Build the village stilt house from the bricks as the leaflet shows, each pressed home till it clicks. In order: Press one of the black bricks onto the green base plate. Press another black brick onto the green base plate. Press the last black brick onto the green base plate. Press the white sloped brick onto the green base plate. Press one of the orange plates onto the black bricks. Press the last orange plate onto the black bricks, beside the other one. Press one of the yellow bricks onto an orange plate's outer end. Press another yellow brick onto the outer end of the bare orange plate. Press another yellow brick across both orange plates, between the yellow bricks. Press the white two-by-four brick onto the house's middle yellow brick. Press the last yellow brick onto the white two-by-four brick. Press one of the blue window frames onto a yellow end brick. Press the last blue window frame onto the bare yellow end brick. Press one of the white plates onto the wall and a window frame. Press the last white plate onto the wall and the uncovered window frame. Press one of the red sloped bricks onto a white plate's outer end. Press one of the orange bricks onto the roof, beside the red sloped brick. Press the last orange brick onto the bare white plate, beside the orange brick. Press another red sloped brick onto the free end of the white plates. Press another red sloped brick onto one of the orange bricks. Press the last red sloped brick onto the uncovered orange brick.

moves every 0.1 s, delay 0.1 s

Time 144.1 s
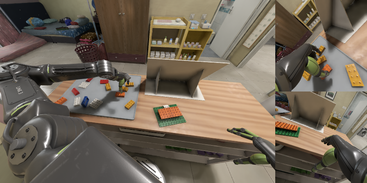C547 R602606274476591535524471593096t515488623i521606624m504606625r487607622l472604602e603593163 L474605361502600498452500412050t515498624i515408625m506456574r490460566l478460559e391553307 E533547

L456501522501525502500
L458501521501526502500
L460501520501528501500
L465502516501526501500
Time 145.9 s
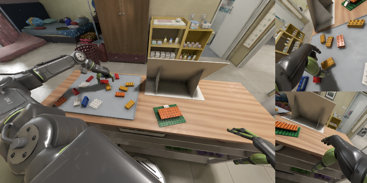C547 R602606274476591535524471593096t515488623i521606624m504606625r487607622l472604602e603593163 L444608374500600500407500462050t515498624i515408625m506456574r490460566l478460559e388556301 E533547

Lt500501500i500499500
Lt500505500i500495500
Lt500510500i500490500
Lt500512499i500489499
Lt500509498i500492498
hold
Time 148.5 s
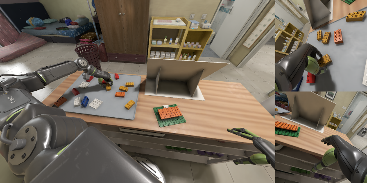C547 R602606274476591535524471593096t515488623i521606624m504606625r487607622l472604602e603593163 L443618374500600500407500462018t516477624i516432624m506456573r490460565l479460558e388556302 E533547

Lt499506501i499491501r500500501
Li500495501m500500501
Lt500494500i500506500
L499500499t500486500i500512500
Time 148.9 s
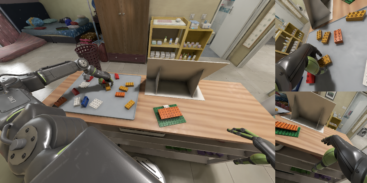C547 R602606274476591535524471593096t515488623i521606624m504606625r487607622l472604602e603593163 L443618374500600500408500462025t515481625i515426625m506456574r490460566l479460559e388556302 E533547

L498501499500501501500i500512500
L498501500t500496499i500504499
Lt501487495i502515495m500500498r500499498l500500498
L500501500500500500500t502476491i504525490m500500497r500500497
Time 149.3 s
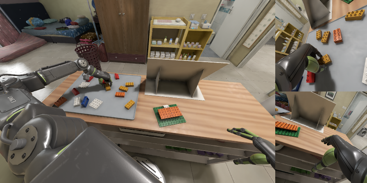C547 R602606274476591535524471593096t515488623i521606624m504606625r487607622l472604602e603593163 L442618374500600500407500463015t515474624i515432625m506456574r490460566l479460559e388556302 E533547

L501499500t503471489i505528489m500500497r500500497l500500497
L501495500t503470489i505528489m500500497r500500497
L501490499m500500497r500500497l501499498
L505484496t505471489m500500497r500500497l501499498
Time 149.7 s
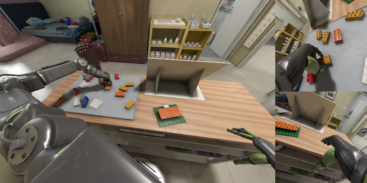C547 R602606274476591535524471593096t515488623i521606624m504606625r487607622l472604602e603593163 L443617374500600500407500463012t512472623i522433625m506456570r490460562l479460556e388557302 E533547

L512480492t508472490i498529488m500500497r500500497l500499498
L526481485500501500500
L539485478500502500500t510471489i500529488m500500497r500499497l500500498
L549489473500503500500t506470489i505528489m500500497l500499498
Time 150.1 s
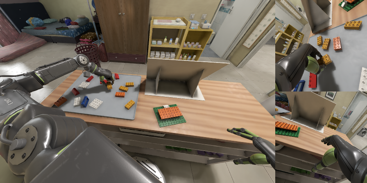C547 R602606274476591535524471593096t515488623i521606624m504606625r487607622l472604602e603593163 L453609368500600500407500464013t517473624i515433625m507456566r490460559l479459553e388556301 E533547

L555491471500503500500
L556493470500503500500t501470489m500499498r500499499l500499498
L556494470500503499500
L557495471499503499500
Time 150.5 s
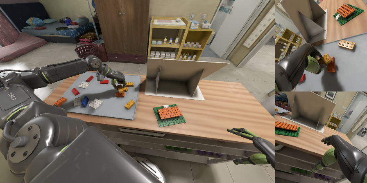C547 R602606274476591535524471593096t515488623i521606624m504606625r487607622l472604602e603593163 L477606355500600500405500469014t518473624i515433625m507455563r490458557l478458551e391553308 E533547

L557495472499502500500t501471489r499499499
L558496472500502500500e531480534
L558497473500503499500e538477536
L558497474500503499500e546476536
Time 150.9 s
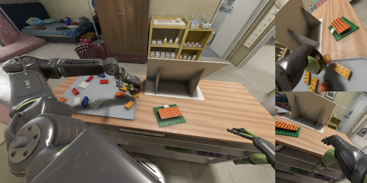C547 R602606274476591534524471593096t515488623i521606624m504606625r487607622l472604602e603593163 L502605343499600500404500473014t518473624i515433625m507455563r490458556l478458551e405544323 E533547

L558498473t500471489r500499500
L558498475500502500500
L559499475500503499500
L559500476500502499500e566489520
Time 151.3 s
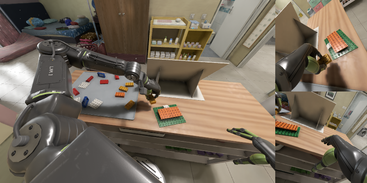C547 R602607274476591534524471593096t515488623i521606624m504606625r487607622l472604602e602593163 L527605332499600500403499477014t517473624i515433625m507455563r490457556l478458551e430537337 E533547

L558500477500502499500e566491514
L554501479500502499500e562497508
L548503481500502499500e553502504
L539505485500502499500e543505501
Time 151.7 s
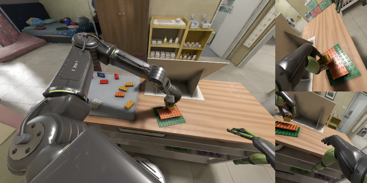C547 R602607274476591534524471593096t515488623i521606624m504606625r487607622l472604602e602593163 L551606323499600500402499480014t517473624i515433625m507455563r490457556l478458551e457535341 E533547

L529505490e532504499
L515507495
L503508498
L498505500t500471489i505529489
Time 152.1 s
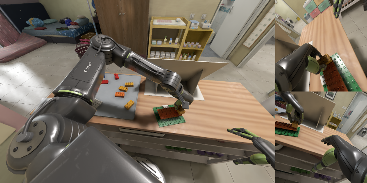C547 R602607274476591535524471593096t515488623i521606624m504606625r487607622l472604602e602593163 L559609320500600500402500481014t517473624i515433625m507455563r490457556l478458551e466537341 E533547

hold
L499499500
hold
L499499500
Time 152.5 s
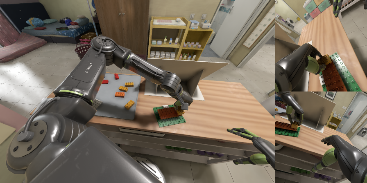C547 R602607274476591535524471593096t515488623i521606624m504606625r487607622l472604602e602593163 L559610320500600500402500481013t514472624i515432625m507455563r490457556l478458551e466538341 E533547

hold
L498499501
L497499501
L497499500
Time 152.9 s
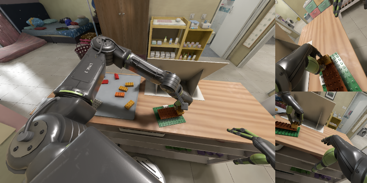C547 R602607274476591535524471593096t515488623i521606624m504606625r487607622l472604602e602593163 L559610321500600500402500481013t513472624i515432625m507455563r490457556l478458551e466538341 E533547

hold
hold
L497500499500498500500
L497501499500496500500
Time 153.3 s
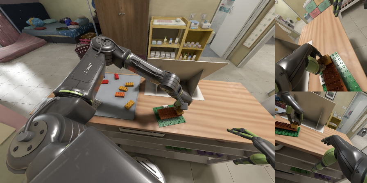C547 R602607274476591535524471593096t515488623i521606624m504606625r487607622l472604602e602593163 L558610320500600500402500479013t513472624i515432625m507455563r490457556l478458551e466538341 E533547

L497500499500496500500t505472489
hold
hold
hold
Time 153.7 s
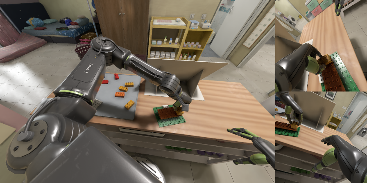C547 R602607274476591535524471593096t515488623i521606624m504606625r487607622l472604602e602593163 L558610320500600500403500476013t515472624i515432625m507455563r490457556l478458551e466538341 E533547

L499501500500502500500
L499502500500503500500
L499503500
L499504500
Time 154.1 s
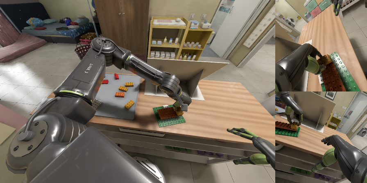C547 R602607274476591535524471593096t515488623i521606624m504606625r487607622l472604602e602593163 L558612320500600500402500479013t515472624i515432625m507455563r490457556l478458551e466539341 E533547

hold
hold
L497507500
L496513501500500501500
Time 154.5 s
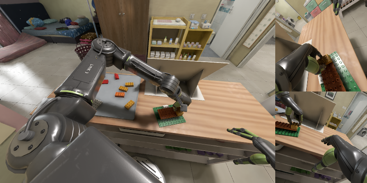C547 R602607274476591535524471593096t515488623i521606624m504606625r487607622l472604602e602593163 L558612320500600500402500479014t515473624i515433625m507455563r490457556l478458551e466540342 E533547

L495517501499500502500
L495521501499500503500
L495519501
hold
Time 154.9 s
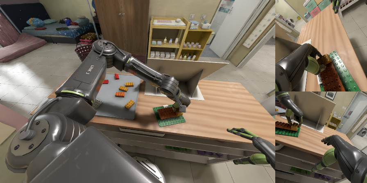C546 R602607274476591535524471593096t515488623i521606624m504606625r487607622l472604602e603593163 L558614321500600500402500479013t515472623i515432625m507455563r490457556l478458551e466541342 E533547

hold
L497508501499499501500t501485496i502515496
L498500501500499500500t501500500i500501500
L499499501t500502500i500498500e499496500
L499498501500500500500t500504500i500497500
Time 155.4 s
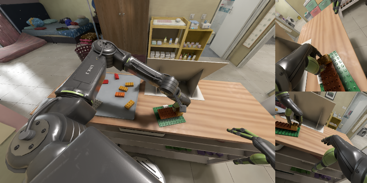C547 R602607274476591535524471593096t515488623i521606624m504606625r487607622l472604602e602593163 L558613320500600500402500478016t515474623i515431625m507455563r490457556l478458551e466540341 E533547

L499493500t500511500i500490500m500501503r500501502l500501501
L497486499t500525501i500477500m500500506r500500504l501503503
L490481499t500521501i500481500m500500506r500501504l500501504
L480480501500501500500m500500506r500503504l500501503
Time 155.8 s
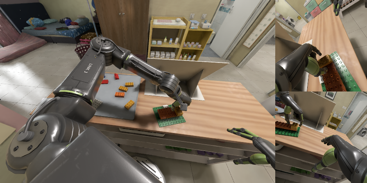C547 R602607274476591535524471593096t515488623i521606624m504606625r487607622l472604602e602593163 L556609320500600500402500479047t515495625i515410626m507456568r490457560l478460553e463537341 E533547

L465483503t500503500m500501505r500503504l501501506
L452488506500502500500m500501504r500501505e450493497
L443492510500503500500e438497493
L440494513r500500502l500500501e434502487
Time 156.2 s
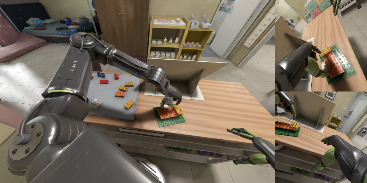C547 R602607274476591535524471593096t515488623i521606624m504606625r487607622l472604602e602593163 L538603323500600500402500481050t515498624i515408625m507457574r490460565l479461559e443534340 E533547

L441496519500502500500r500500501e433506481
L443498524500503501500
L445499530500503501500
L449500535500503501500
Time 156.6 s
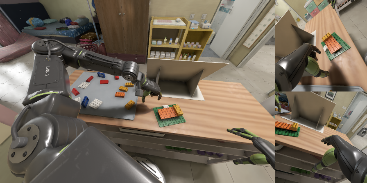C547 R602607274476591535524471593096t515488623i521606624m504606625r487607622l472604602e603593163 L513602333500600500401500485050t515498624i515408625m507457574r490460566l479461559e415540329 E533547

L454501541500503501500
L458502545500503501500
L463504549500504501500
L468505552
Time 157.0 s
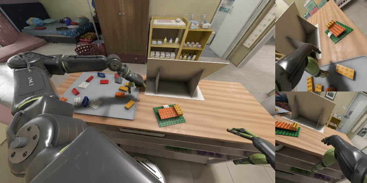C547 R602607274476591535524471593096t515488623i521606624m504606625r487607622l472604602e603593163 L495603352500600500401500489050t515498624i515408625m507457574r490460566l479461559e403546321 E533547

L474506553500503500500
L480507552500503500500e513497511
L486508545e517496514
L490508536501502501500e517497513
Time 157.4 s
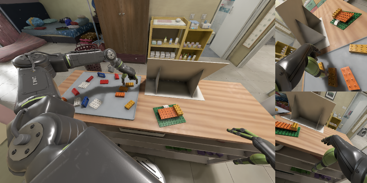C547 R602607274476591535524471593096t515488623i521606624m504606625r487607622l472604602e603593162 L485607374500600499400500492050t515498624i515408625m507457574r490460566l479461559e408545325 E533547

L494509524
L497509514
L498505506
L499501501
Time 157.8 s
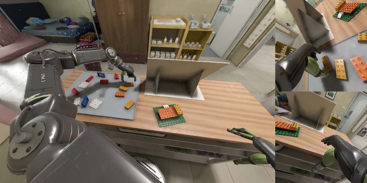C547 R602606274476591534524471593096t515488623i521606624m504606625r487607622l472604602e603593162 L483610382500600499400500494050t515498624i515408625m507457574r490460566l479461559e412545328 E533547

hold
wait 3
L501499499
hold
L501499499
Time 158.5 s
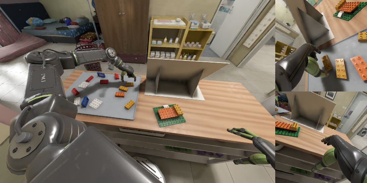C547 R602606274476591534524471593096t515488623i521606624m504606625r487607622l472604602e603593162 L484610381500600500400500494050t515498624i515408625m507457574r490460566l479461559e412545328 E533547

hold
hold
L500504500
L500509500
L500513500
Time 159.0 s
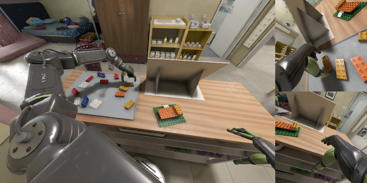C547 R602606274476591534524471593096t515488623i521606624m504606625r487607622l472604602e603593163 L484612382500600500400500494050t515498624i515408625m507457574r490460566l479461559e412546328 E533547

L500515500
L500512499
L500507499
hold
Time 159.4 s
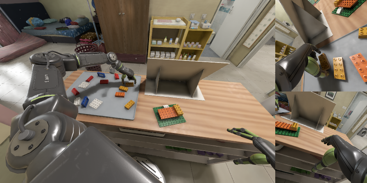C547 R602606274476591534524471593096t515488623i521606624m504606625r487607622l472604602e603593162 L484618381500600500400500494050t515498624i515408625m507457574r490460566l479461559e413548329 E533547

hold
hold
L500500499t500489500i500512500
L500501500
L500501500t500489500i500511500
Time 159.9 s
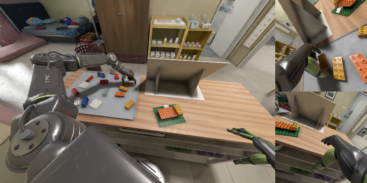C547 R602606274476591534524471593096t515488623i521606624m504606625r487607622l472604602e603593162 L484618381500600500400500494042t515493625i515415625m507457574r490460566l479461559e413548329 E533547

Lt501497500i501504500
Lt501485499i502516499m500500498r500499498l500499498
L500498499t502472496i503527496m500500497r500500497l501500497
L500495499t502469495i503530494m500500497r500500497l501500497
L500490499t502467494i503533493m500500497r500500497l501499497
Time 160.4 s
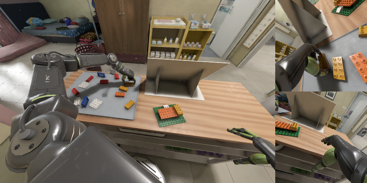C547 R602606274476591534524471593096t515488623i521606624m504606625r487607622l472604602e603593162 L484618381500600500400500494038t515490625i516418626m507457572r490460564l479461557e413548329 E533547

L500481495500502500500m500500497r500500497l501500498
L501475489500504500500m500500497r500500497l500500498
L504477473500510500500t503467493m500500497r500500497l500500498
L508482457500517500500e489494491
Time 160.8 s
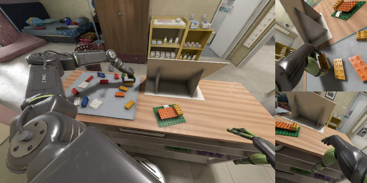C547 R602606274476591534524471593096t515488623i521606624m504606625r487607622l472604602e603593162 L484610378500600500400500498038t515490625i516418626m507457568r490460560l479461554e410546327 E533547

L514486445500523500500m500500497r500499497l500499498
L519489439500527500500
L524492438500530500500
L529494440500531500500m500499498r500499499l500499499
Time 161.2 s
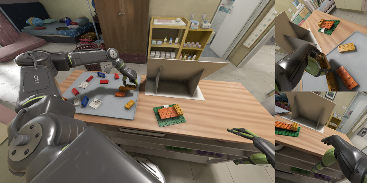C547 R602606274476591535524471593096t515488623i521606624m504606625r487607622l472604602e603593163 L491605354500600501406500534037t515490624i516418626m507457565r490459557l479460552e408545326 E533547

L535497444499532500500e529490519
L541498448499533500500t502469494i502531493m500499499r499499499l500499499e543487525
L547500453499533501500e557489528
L551502459500533500500e569495527
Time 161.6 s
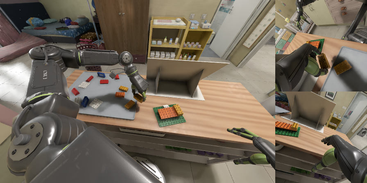C547 R602606274476591534524471593096t515488623i521606624m504606625r487607622l472604602e603593163 L507603331500600500433500574038t515490624i514418625m507456563r490458556l478458551e426540336 E533547

L552503468500531500500t502470495i504530494r500499500e573499521
L548504475499527500500t502471495i504529494e570501513
L540507482499521500500t502472495e558504506
L530508489500515499500i504528495e543507502
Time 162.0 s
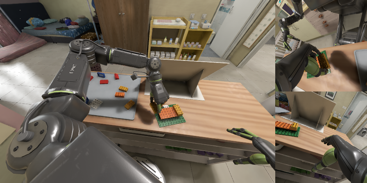C547 R602607274476591534524471593096t515488623i521606624m504606625r487607622l472604602e602593163 L528605318499600500471500596038t515490624i514418625m507455563r490457556l478458551e455540342 E533547

L516510495500508499500e525506500
L504509499e509505500
L499505500t501470495i502530494
hold
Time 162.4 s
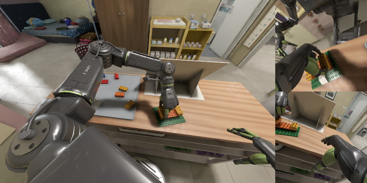C547 R602606274476591534524471593096t515488623i521606624m504606625r487607622l472604602e602593163 L534610316500600500481500598038t515490624i516418626m507455563r490457556l478458551e462543342 E533547

Lt502469494i502531493
hold
hold
hold
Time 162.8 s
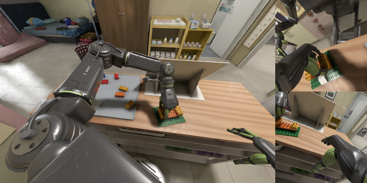C547 R602606274476591535524471593096t515488623i521606624m504606625r487607622l472604602e602593163 L535610316500600500481500598038t515490624i515418625m507455563r490457556l478458551e462543342 E533547

L497499500
Lt502470495i503530494
hold
hold
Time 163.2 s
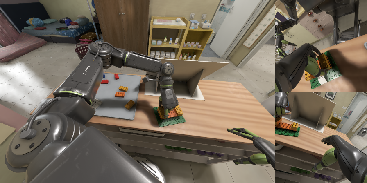C547 R602606274476591535524471593096t515488623i521606624m504606625r487607622l472604602e602593163 L534610316500600500481500598038t515490624i514418625m507455563r490457556l478458551e461543342 E533547

L499501500
L499503500
L499504500
L499504500
